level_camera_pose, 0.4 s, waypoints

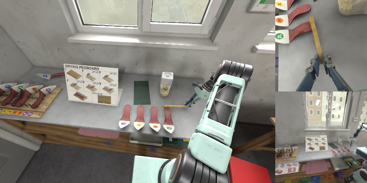R 380 721 487, -46 87 -16, 6 21 98, 13. Base. Head 6 49. Camera 762, 0 75 66, 100 0 0
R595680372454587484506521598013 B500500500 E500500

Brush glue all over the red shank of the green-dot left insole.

R594677360454588486507519598010 E499500
